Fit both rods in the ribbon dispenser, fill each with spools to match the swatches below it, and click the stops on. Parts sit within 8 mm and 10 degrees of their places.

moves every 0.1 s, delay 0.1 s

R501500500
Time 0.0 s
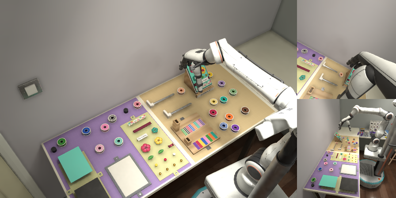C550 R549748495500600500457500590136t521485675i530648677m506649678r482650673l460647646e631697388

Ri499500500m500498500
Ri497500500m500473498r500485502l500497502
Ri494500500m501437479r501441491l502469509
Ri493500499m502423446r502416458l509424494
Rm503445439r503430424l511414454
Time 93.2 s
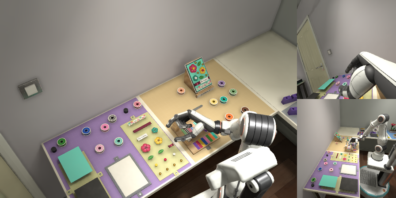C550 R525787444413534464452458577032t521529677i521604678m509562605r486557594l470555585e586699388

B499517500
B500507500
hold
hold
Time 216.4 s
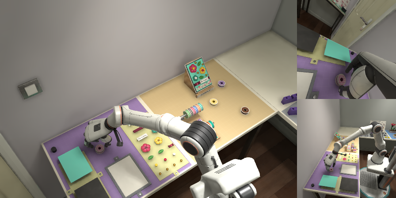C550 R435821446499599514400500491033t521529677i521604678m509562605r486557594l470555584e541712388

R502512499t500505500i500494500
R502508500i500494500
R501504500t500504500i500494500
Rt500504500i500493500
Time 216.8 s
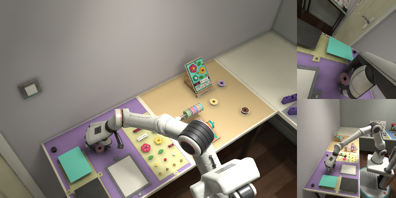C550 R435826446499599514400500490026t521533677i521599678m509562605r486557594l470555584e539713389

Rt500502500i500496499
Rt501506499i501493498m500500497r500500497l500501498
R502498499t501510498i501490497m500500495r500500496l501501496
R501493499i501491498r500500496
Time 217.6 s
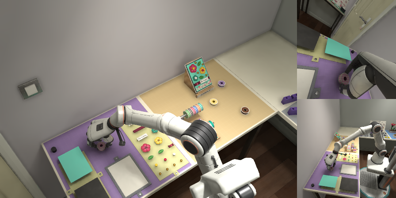C550 R439821449497599510400498494024t522534677i521597678m509562597r486557587l470557578e542712389

R543480529487507506500m500500496r500501496l500501497
R547482531486507506500t500510498m500500496r499501496l500501497
R548484531486507506500m500500496r499501497l500501497
R549485532486508505500
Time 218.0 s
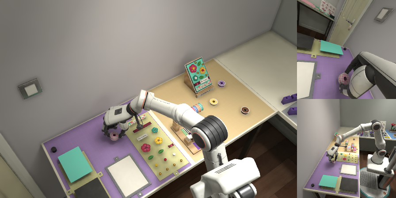C550 R456813460487599493401488505024t522534677i521597678m509562592r486558582l470558574e551710392

R548485532487507505500m500502498r500502498l500501498
R548486531487507505500
R549487531487507505500
R549489531486507505500m500500499r499502499
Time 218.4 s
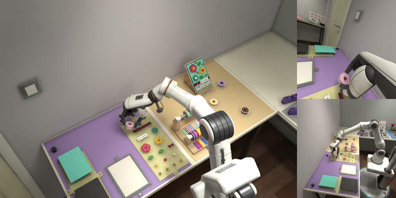C550 R476806472477594476404481519025t521534677i521597678m509564590r486560580l469559572e558711399

R549488531486507505500
R549489530487507505500
R549489529487507506500
R549490529486507506500
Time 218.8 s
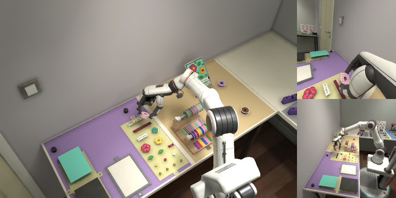C550 R496801485465586462408477533024t521534677i521597678m509564589r485561579l469559572e565715408

R549491530486507505500
R549491529487507505500
R550492528487507506500
R549492527487507506500
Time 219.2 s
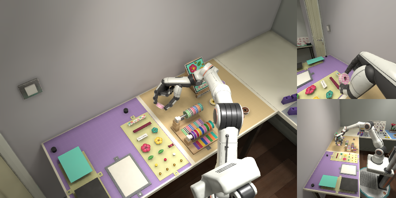C550 R517796497453573451415477547024t521534677i521597678m509564589r485561579l469559572e574722419

R550493526487507506500
R550495524487507506500
R551497523486507506500
R553499521486507506500
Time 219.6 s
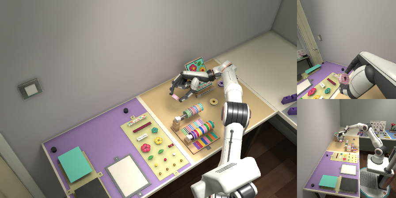C550 R538792508441558444423480560024t521534677i521597678m509564589r485561579l469559572e585733429

R554501518487507506500
R554506512487508506500
R553511506487508506500
R547516498487507506500
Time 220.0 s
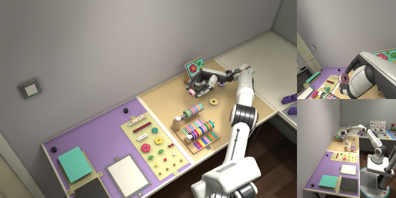C550 R561793515430541442432486572024t521534677i521597678m509564589r485561579l469559572e597746436

R540521489487507506500
R529525481487507506500
R519525477488506506500
R509520479490505505500
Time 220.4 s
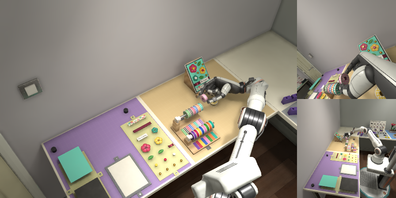C550 R576801510420523444442495581024t521534677i521597678m509564589r485561579l469559572e607752435

R502513485493503503500
R499506492496501501500
R499501497499500500500
hold
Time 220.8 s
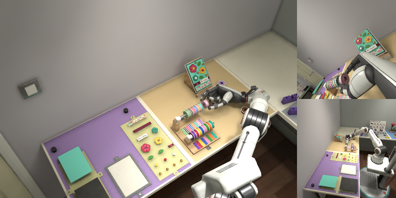C550 R577806505417513447446500584024t521534677i521597678m509564589r485561579l469559572e610750433

hold
hold
hold
R499499498
R498499498
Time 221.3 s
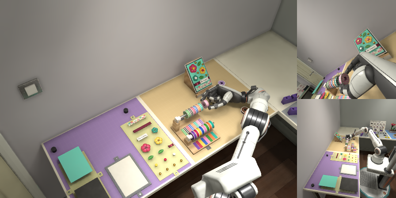C550 R577806505417514446446500584024t521534677i521597678m509564589r485561579l469559572e610750433

R498499498
hold
hold
R496499497500499500500
R493500496
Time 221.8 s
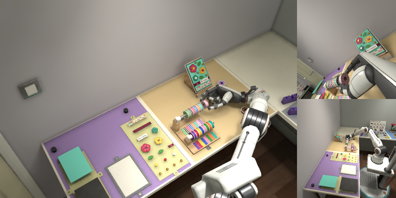C550 R577806505417514446446500584024t521534677i521597678m509564589r485561579l469559572e609750433

R491500494
R490499492t499508499i501492499
R488498491t500503500i501497500
R487498491t500499500i500501500
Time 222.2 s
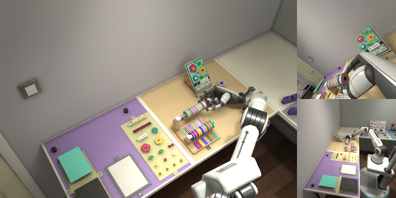C550 R573806503417514446445500584025t521534677i521597678m509564589r485561579l469559572e608747432

R490499492t501499500
R493499495501499499500t501498500i500502500
R497499497t500498500i500502500
R499499498500500500500t500495500i500505500m500499503r500499502l500499502
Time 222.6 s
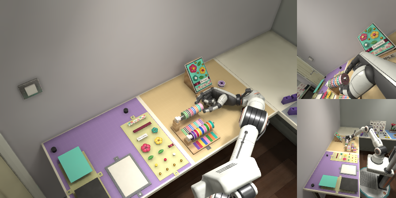C550 R569806500417514445445500583027t521532677i521599678m509564589r485561579l469559572e606744431

Rt500496500m500499508r500500505
Rt500498500m500497510r500499506l500499506
Rm500498510r501495506l501497509
R502498501m500500508r500496506
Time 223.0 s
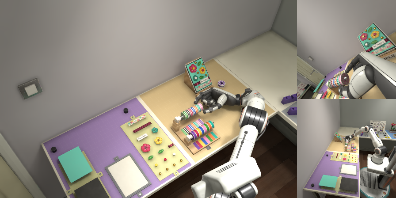C550 R569806500417514445445500583033t521528677i521604678m509562596r485561584l468558575e606744431

R507497504m500501506r500500505l501500504
R513496507m500501503r500501505l501500503
R518495511r500500503
R520493514502500497500m500500501r500500502
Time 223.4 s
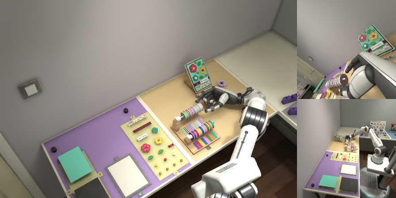C550 R572805502417514445445500583033t521529677i521604678m509561605r486558591l469557583e607746431

R521492515505501492500r500500502
R521490516507501488500
R521490517509501485500
R521490517510502484500
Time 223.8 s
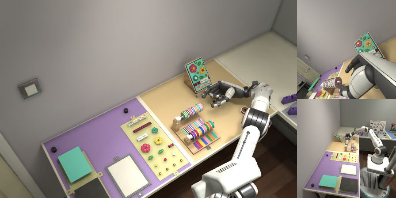C550 R581803509419526447445501584033t521529677i521604678m509561605r486557594l470556584e610749432

R520490518510502484500
R520492519510502484500
R519493520510502484500
R518494520509502484500
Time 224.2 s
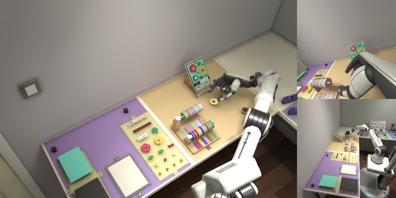C550 R591801518428551454447502585033t521529677i521604678m509561605r486557594l470556584e611749432

R517494520510502484500
R516496521510501483500
R514497522510501483500
R513500523510502484500
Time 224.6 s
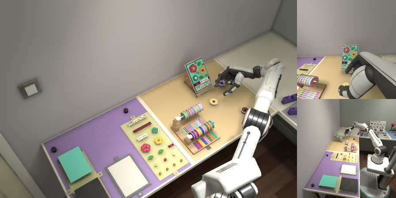C550 R600800527442573463450503586033t521529677i521604678m509561605r486557594l470556584e611751432

R512501523510502484500
R510503523510502483500
R508504523511502483500
R506506523511501483500
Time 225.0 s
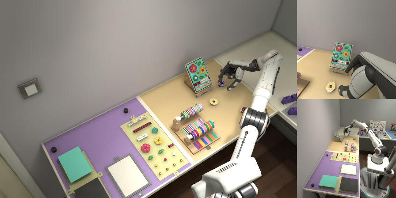C550 R607802538460588475452503588033t521529677i521604678m509561605r486557594l470556584e608751434

R504509524510501483500
R501514524510502484500
R497516524511502484500
R495517522511501483500
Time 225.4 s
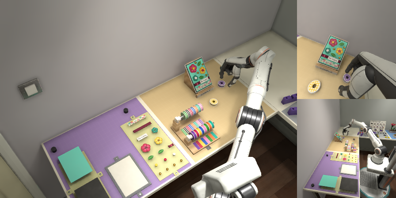C550 R610807549483598488455503589033t521529677i521604678m509561605r486557594l470556584e603747434

R494517520511501483500
R494514515510501485500
R495509509508501488500
R496504504505501492500
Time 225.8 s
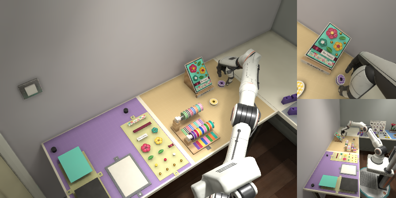C550 R610815559505600502456501590033t521529677i521604678m509561605r486557594l470556584e596741432

hold
hold
hold
hold
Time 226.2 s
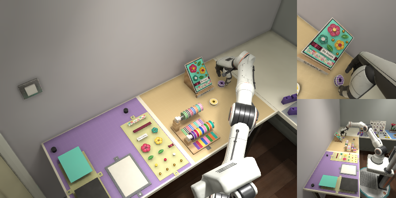C550 R609816561512599506457500590033t521529677i521604678m509561605r486557594l470556584e593738431

R499506498
R499513498
R499517498
R500515499t500504500i500496500
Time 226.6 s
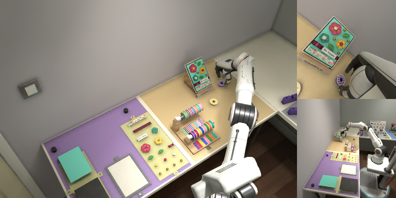C550 R609819560512599506457500590033t521529677i521604678m509561605r486557594l470556584e593738431

R500511499t500506500i500493500
R500508498t500506500
Rt500505500i500493500
R500500499t500501499i500497499
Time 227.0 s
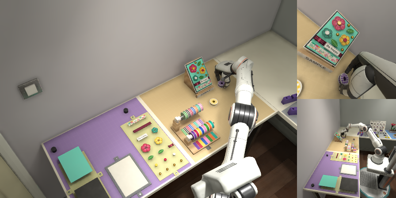C550 R609825560512599506457500590025t521533677i522599679m509561605r486557594l470556584e594739432

Rt500504499i500494499m500500499r500500498l500500499
Rt501509498i501491498m500500496r500500496l501500496
Rt501511498i501490498m500499495r500500496
R499493499m500500495r500500496l501501496
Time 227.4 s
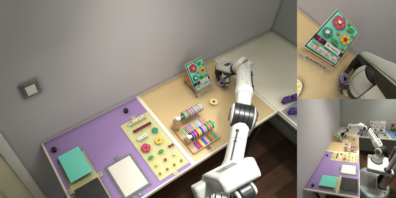C550 R609825560512599506457500590024t521534676i522596678m509561603r486557591l470556582e594739432

R500486498t501511498i501490498m500500495r500500496l501501496
R503479493498500505500m500500495r500500496
R506475487494499511500m500500496r500501496l500501497
R508473481492499514500m500500496r500501496l500501497
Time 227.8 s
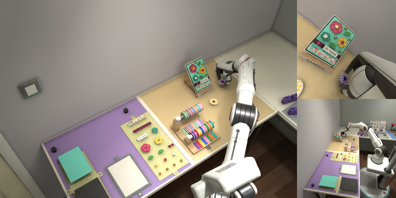C550 R610819559508600504457500590023t521535676i521596678m509561596r486557586l470557577e594738431

R507473478491499516500m500500496r500501496l500501497
R503476476490499517500m500500496r499501496l500501497
R499481475490498517500
R495485473490498517500m500502498r499502498l500501498
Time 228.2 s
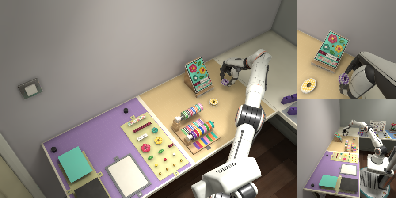C550 R611809549485598491455501589023t521535676i521596678m510561591r486558581l469559573e601742431

R492488472490499517500
R488491472489499517500
R485494471489498517500m500501499r500502499
R483497471490498517500
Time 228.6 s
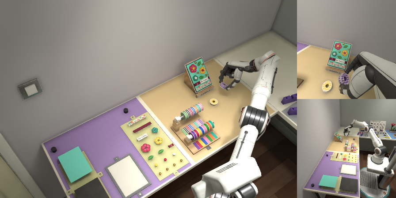C550 R605804537462590478453502588024t521535676i521596678m510563590r486560580l469559572e606744431

R481498471490498517500
R480500471490498517500
R479502472490498517500
R478503473490498517500
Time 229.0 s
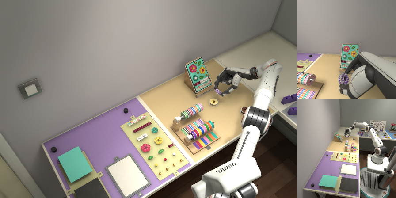C550 R596803524442574466451502587024t521535676i521596678m509564589r486561580l469559572e607742429

R478505474489498516500
R479506475489498517500
R479506476490499517500
R481506479490499517500
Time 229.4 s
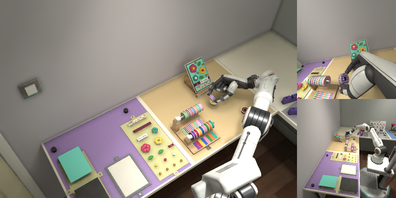C550 R586804514428553456449502586024t521535676i521596678m509564589r486561580l469559572e608742428

R482506481490498517500
R485507484490498517500
R487507487491498516500
R491505491493498513500
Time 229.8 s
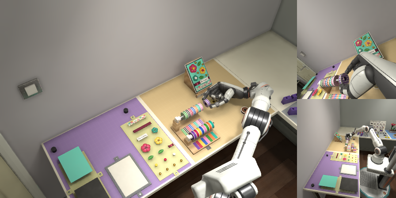C550 R579806506419527449447500585024t521535676i521596678m509564589r486561580l469559572e609745430

R494503495494499509500
R497501497497500505500
R499500498499500502500
hold
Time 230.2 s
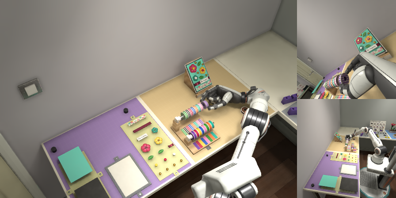C550 R577806504417514447446499584024t521535676i521596678m509564589r486561580l469559572e609750432

hold
R496499497
R492498496499499501500
R490498494
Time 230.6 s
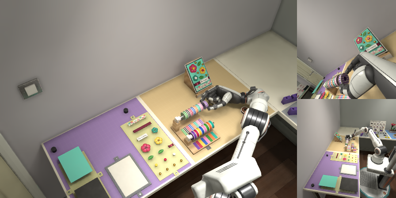C550 R576806504417514446446500584024t521535676i521596678m509564589r486561580l469559572e609749432

R489499492
R487499491
R486499491t500508498i501492498
R489499492t500503500i500497500
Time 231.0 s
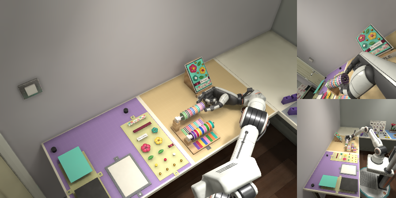C550 R571806501417512446445500584024t521535676i521596678m509564589r486561580l469559572e607746432

R494498494t500499500i500501500
R497499497t500499500i500501500
Rt500498500i500502500
Rt500498500i500502500
